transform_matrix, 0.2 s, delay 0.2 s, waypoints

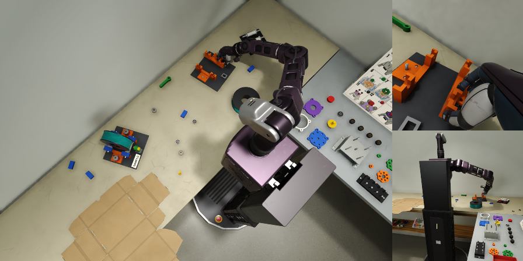R 495 -369 58, -3 29 -96, 99 11 0, 17, tips 13 19 104, 14 58 105, 6 38 53, -8 36 47, -18 35 43. Base. Camera 45 253 1305, 21 -20 -96, -70 -71 -1
matrix: -0.102 0.994 -0.033 0.495 0.952 0.107 0.287 -0.369 0.289 -0.003 -0.957 0.058; gripper: 0.017; thumb: 0.013 0.019 0.104; index: 0.014 0.058 0.105; middle: 0.006 0.038 0.053; ring: -0.008 0.036 0.047; little: -0.018 0.035 0.043
base: 0.000 0.000 0.000

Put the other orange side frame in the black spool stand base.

matrix: -0.097 0.995 -0.032 0.495 0.952 0.102 0.288 -0.369 0.289 -0.002 -0.957 0.048; gripper: 0.002; thumb: 0.015 0.039 0.098; index: 0.015 0.038 0.098; ring: -0.008 0.035 0.047; little: -0.018 0.034 0.043
base: 0.001 -0.001 0.000
